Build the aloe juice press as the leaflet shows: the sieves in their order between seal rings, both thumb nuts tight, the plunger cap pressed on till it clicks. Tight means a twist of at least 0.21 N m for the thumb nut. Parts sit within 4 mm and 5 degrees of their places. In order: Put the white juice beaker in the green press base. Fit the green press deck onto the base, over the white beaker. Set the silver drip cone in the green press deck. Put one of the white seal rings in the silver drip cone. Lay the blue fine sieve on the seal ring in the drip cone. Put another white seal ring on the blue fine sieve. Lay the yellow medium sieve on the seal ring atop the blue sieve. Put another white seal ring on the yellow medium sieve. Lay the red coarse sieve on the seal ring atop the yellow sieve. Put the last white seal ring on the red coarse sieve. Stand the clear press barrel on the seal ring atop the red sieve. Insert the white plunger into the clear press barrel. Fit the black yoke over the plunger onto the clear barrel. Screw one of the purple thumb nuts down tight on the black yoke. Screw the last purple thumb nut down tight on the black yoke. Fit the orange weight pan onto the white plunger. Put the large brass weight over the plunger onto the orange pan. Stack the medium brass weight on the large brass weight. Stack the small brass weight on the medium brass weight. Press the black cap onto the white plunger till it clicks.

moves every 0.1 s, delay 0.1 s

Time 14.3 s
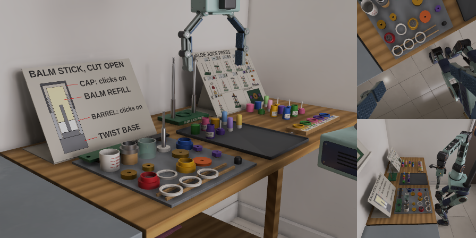C515 R524531480504600500584497555138e608442481

hold
R498496501
R493490504500499500500
R483492510500495500500
R472502516500491500500
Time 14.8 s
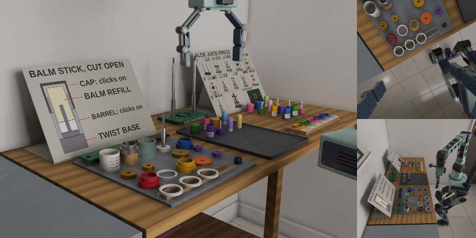C515 R522529481503600500583497556138e607442482

R463512520499489500500
R461518521499487501460
R461522521500485501460
R462525520500484502460
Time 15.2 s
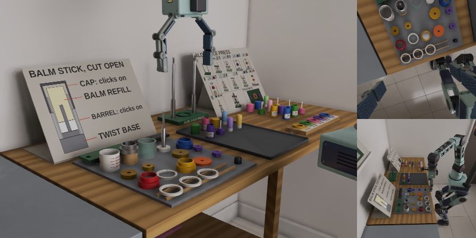C515 R506534490504600500571498570134e592447486

R462527520500483502460
R465526519500483502460
R466527518500483502466
R466529518500483502500
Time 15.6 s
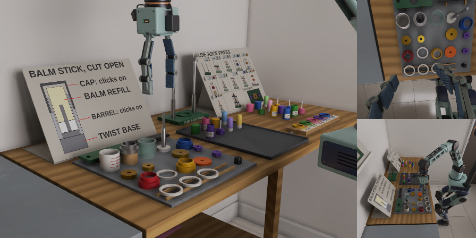C515 R490546499503600500551499586080e576457492

R466530518500483501500
R467530518500483502500
R467532517500484502500
R467533518500484502500
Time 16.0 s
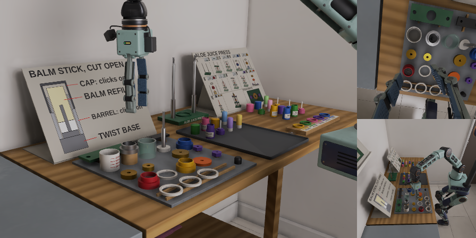C515 R476559507502600500527500596068e562471498

R468536517500484502500
R469537517500484502500
R474535513500487502500
R480534510501490501500
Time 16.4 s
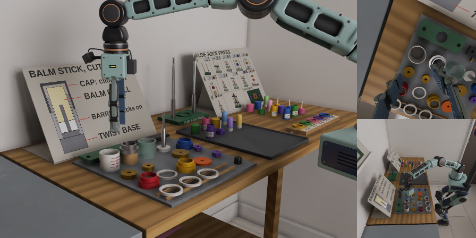C515 R462575514501600499503501600068e549491502

R487526506501493501500
R492519503
R496510502
hold
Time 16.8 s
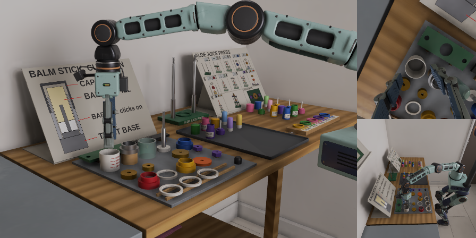C515 R458586517501600500495500600068e544506502

hold
hold
hold
R500506499
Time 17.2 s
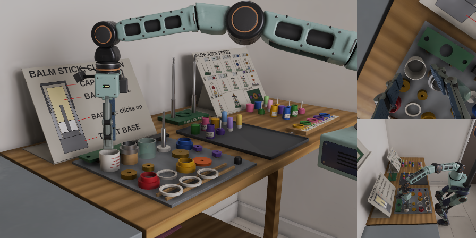C515 R457586517500600500495500600068e544507502

R499513498
R499518498
R499518499
R500515500
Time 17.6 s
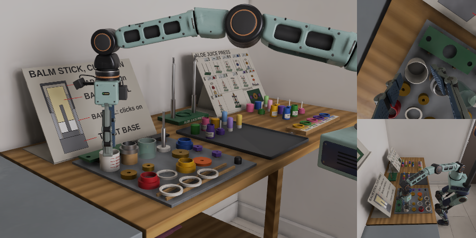C515 R457592516500600500495500600068e543509502

R500510500
hold
R500501500
hold
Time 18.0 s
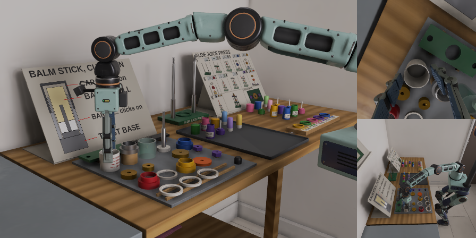C515 R457595516500600500495500600068e543510502

R500500500500500500480
hold
hold
hold
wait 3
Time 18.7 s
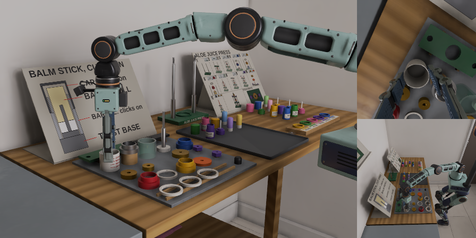C515 R457595516500600500495500600055e543510502

hold
R500496500
R500489500
R500481500
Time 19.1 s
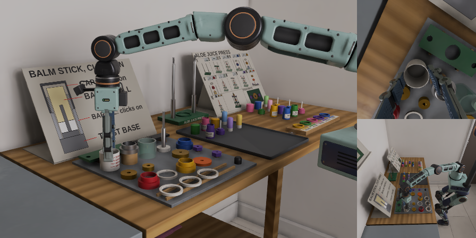C515 R457594516500600500495500600054e543510502

R500477500
R500480500
R500486500
R500492500
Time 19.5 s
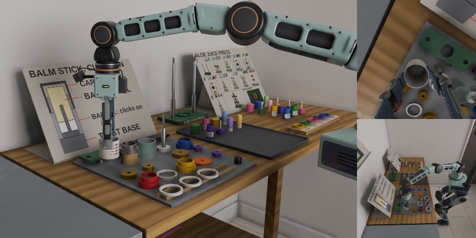C515 R457585516500600500495500600054e543507502

hold
hold
hold
hold
R500498500
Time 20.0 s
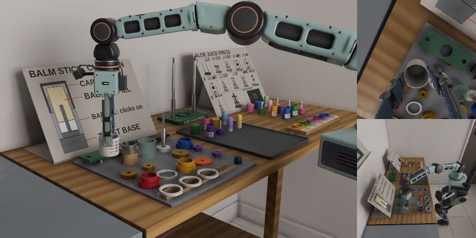C515 R457584516500600500495500600054e543507501

R500494500e501491501
R500487500e501484501
R500481500e501480501
R500478500e501478500
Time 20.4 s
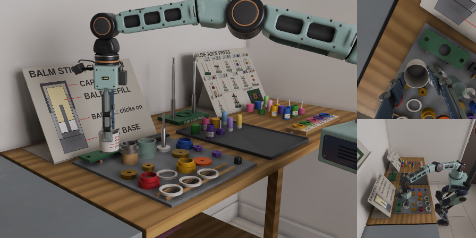C515 R457579516500600500495500600054e543503502

R500473500e501475499
R500472500e501476499
R500474500e500477500
R500478500e500478500
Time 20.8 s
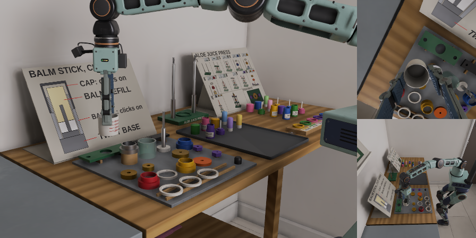C515 R457568516500600500495500600054e544493502

R500478500e500478500
R500477500e500477500
R500478500e501477500
R500478500e500477500
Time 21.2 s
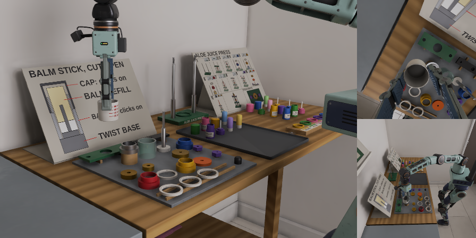C515 R457558516500600500495500600054e544483502

R500478500e500477500
R500479500e500478500
R500483500e500479501
R500488500e500483501
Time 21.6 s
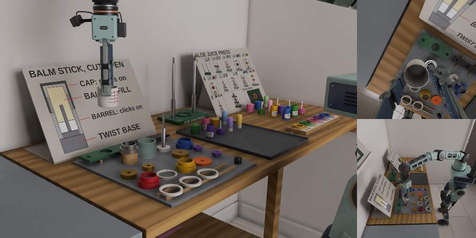C515 R457548516500600500495500600054e544473502

R500495500e500493499
Re501499499
hold
hold
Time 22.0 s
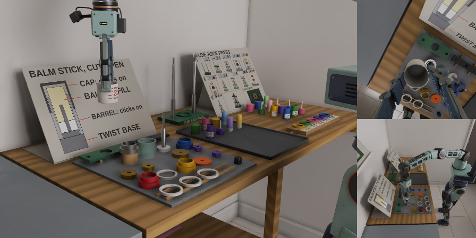C515 R457547516500600500495500600054e543469502

hold
hold
B500498501
B501495502
B502490504
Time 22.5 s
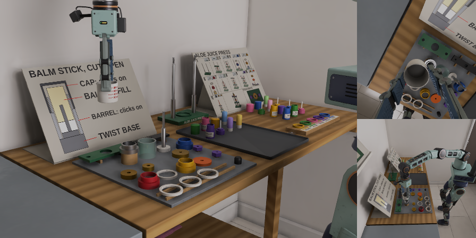C515 R457546516500600500495500600054e544469502

B502486506
B503482507
B503478509
B504475510
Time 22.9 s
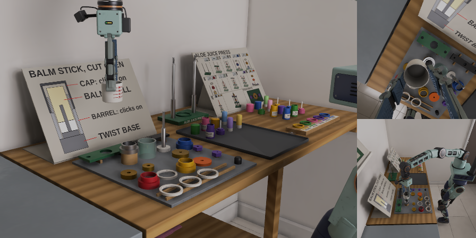C515 R461546517500600500493500600054e547469504

B504473511
B505470513
B506467514
B506466514
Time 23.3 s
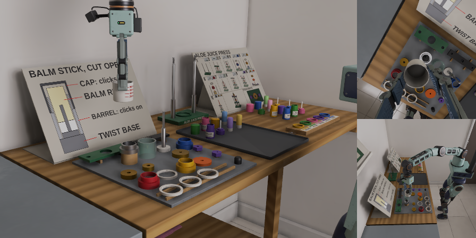C515 R468546520500600500490500599054e555469510

B506465514
B506463515
B506463516
B506463516
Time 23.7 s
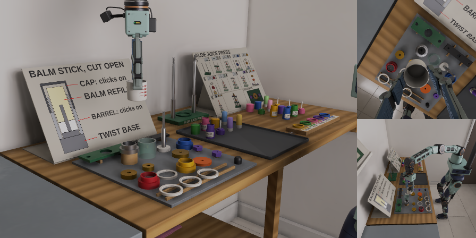C515 R477546524500600500485500599054e565469518

B506464515
B506464515
B506466514
B505468513
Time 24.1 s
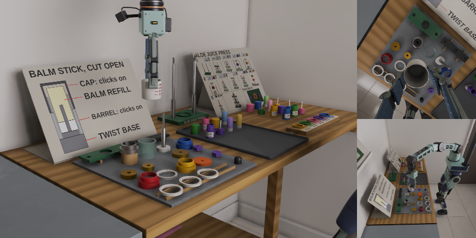C515 R487546528500600500480500598054e574469526

B505470512
B504472512
B504476510
B503479509
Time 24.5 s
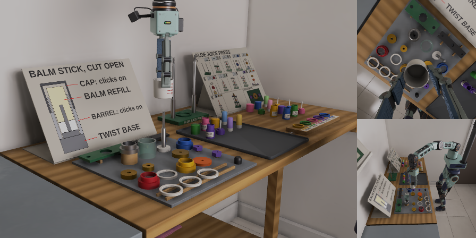C515 R494546532500600500477500597054e582469533

B503482507
B502486506
B501491504
B501495502
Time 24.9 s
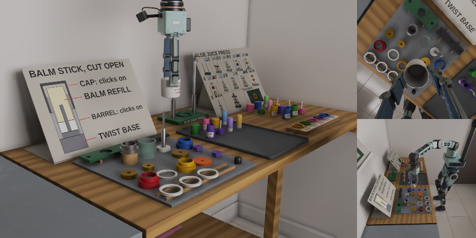C515 R499546535500600500474500597054e587469538

hold
hold
hold
hold
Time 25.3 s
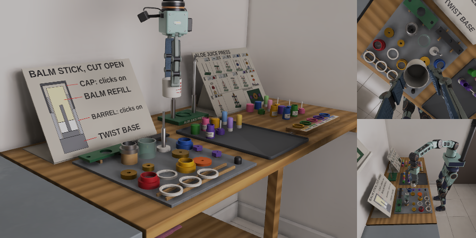C515 R500546535500600500474500597054e587469539

hold
hold
R500499500e500502500
Re500506499
Re501509499
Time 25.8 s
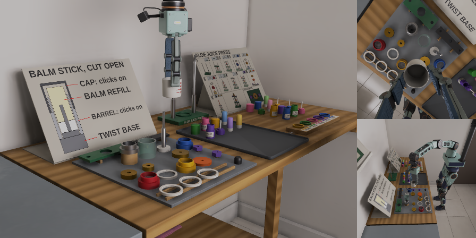C515 R500546535500600500474500597054e587469539

Re501512499
Re501515498
Re500518498
Re500518497
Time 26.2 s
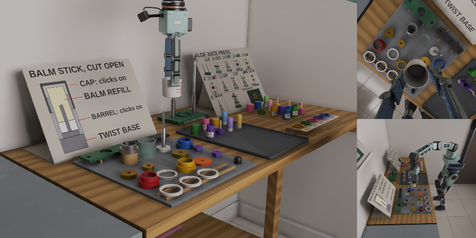C515 R500546535500600500474500597054e588474538

R501500500e500519497
Re499523496
Re498524496
R500501500e498520496
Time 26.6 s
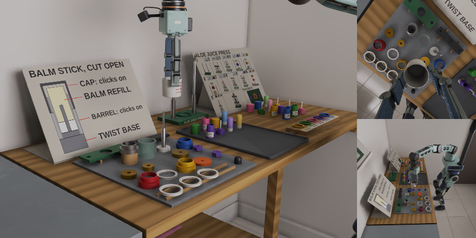C515 R500546535500600500474500597054e587483537

Re498515497
Re499509498
hold
hold
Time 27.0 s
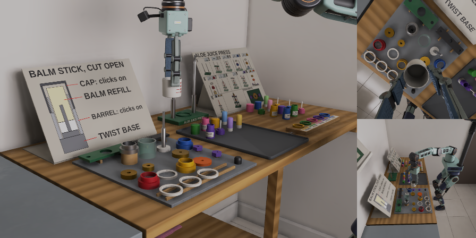C515 R499546535500600500474500597054e586489536

R504497510
R508493523500501500500
R513488536499502501500
R516487543500503500500
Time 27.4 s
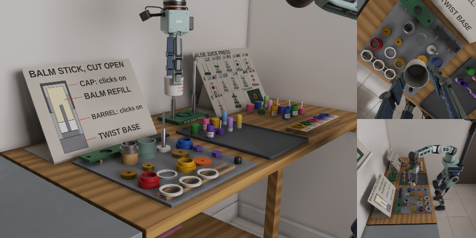C515 R501545540500600500475500597054e589481540

R518485547500503500500
R518485548500503500500
R518485547500503499500
R518485548500503499500
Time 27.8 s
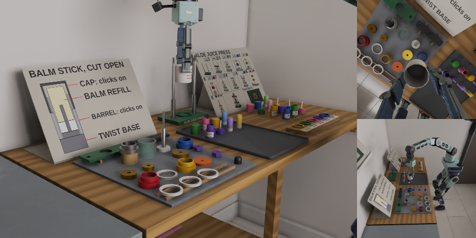C515 R509539560499600500479500598054e597467552

R518485548500503500500
R518485548500503500500
R517485548501502499500
R517487546501502499500
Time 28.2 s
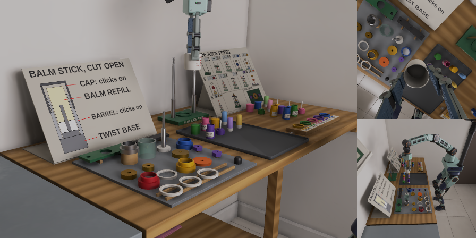C515 R517532581499600499484500599054e603462562

R515488542500503500500
R514489537
R510492527500501500500
R506495516501501499500
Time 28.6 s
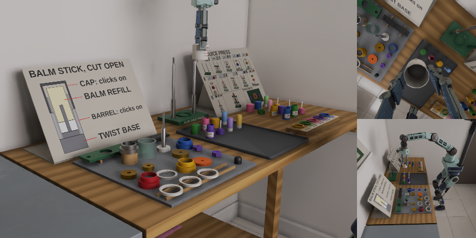C515 R524526600500600499487501599054e606462570

R502498507
R500500502
R500500500
hold
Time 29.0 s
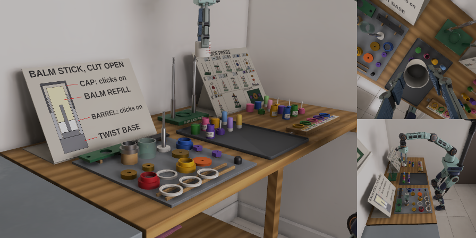C515 R525525604501600500488500599054e606464571

hold
hold
B505497500
B515490500
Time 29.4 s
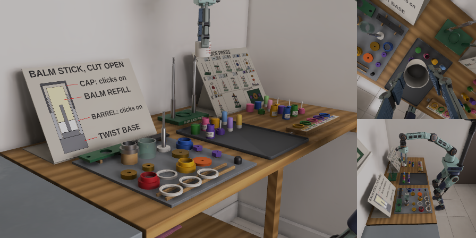C515 R525525604501600500488500599054e606463571

B525483500
B533477500
B540473500
B545470501
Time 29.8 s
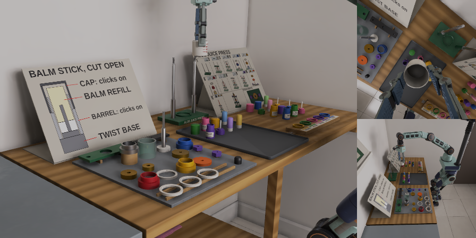C515 R523525615500600500488500599054e604463583

B549467501
B548467500
B547468500
B543471500
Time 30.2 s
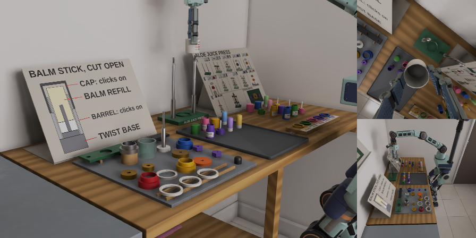C515 R517525640501600500487500599054e598463607

B537476500
B528481500
B518487500
B509494500
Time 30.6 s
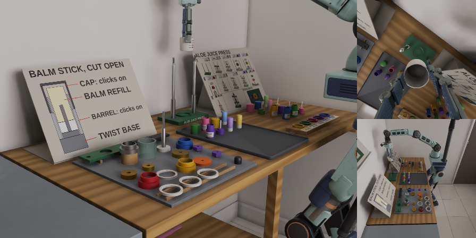C515 R512526660501600500487500599054e593463627

hold
hold
hold
hold
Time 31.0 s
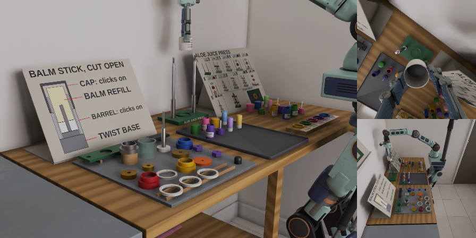C515 R511525661501600500487500599054e592463629

hold
hold
R499511498
R497524496
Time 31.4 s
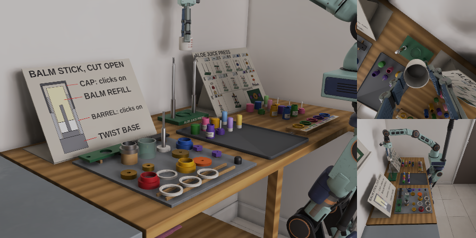C515 R511526662500600500487500599054e592463629

R497536497
R498543498
R499547500500500501500
R500547500
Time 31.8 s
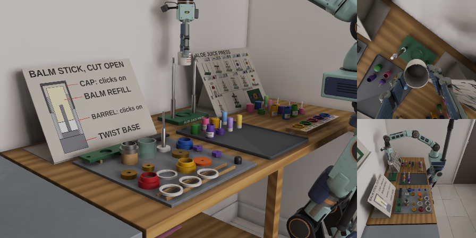C515 R510543660501600500487500599054e592464630

R500547500
R499547500
R500546500
R500546500
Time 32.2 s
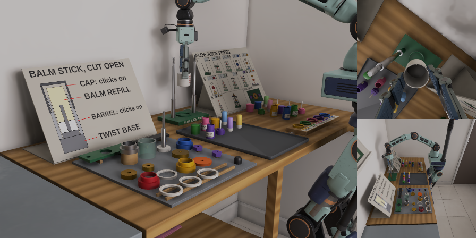C515 R510564660500600500487500599054e590469632

R500543500
R500539500
R500528500
R500517500
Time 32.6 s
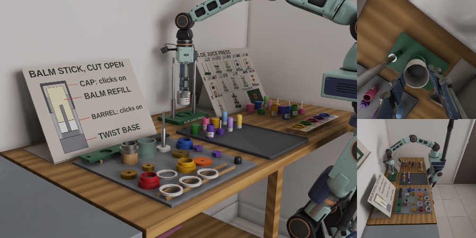C515 R511582660500600500487500599054e587477633

R500508500
hold
hold
hold
hold
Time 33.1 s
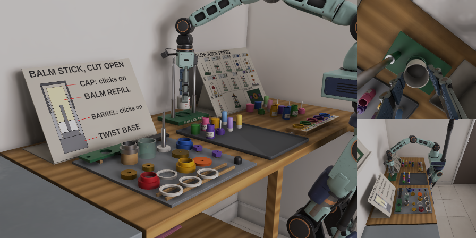C515 R511585660500600500487500599054e586479634

R500507500
R501514499
R501515499
R500511500
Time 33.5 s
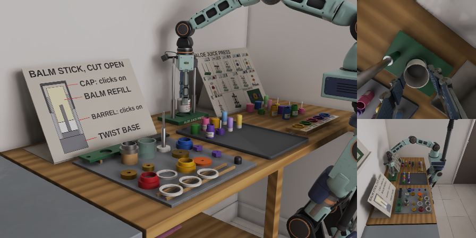C515 R511589660500600500487500599054e586481634

R500509500
R500507500
hold
R500501500
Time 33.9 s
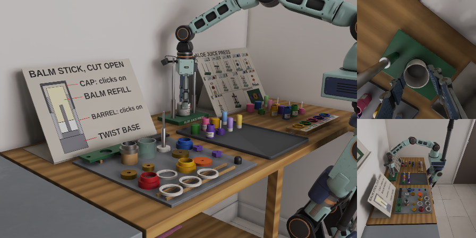C515 R511593660500600500487500599054e585483634

hold
hold
R500501500500500500514
R500501500500500500509
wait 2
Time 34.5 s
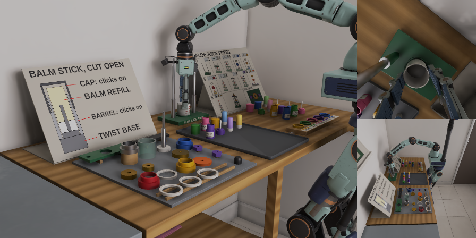C515 R511593660500600500487500599061e585483634

R500493500
R500481500
R500466500
R500453500
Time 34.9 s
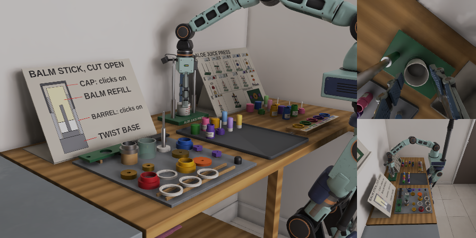C515 R511589660500600500487500599063e586481634

R500447500
R500446499
R500445499
R501446499
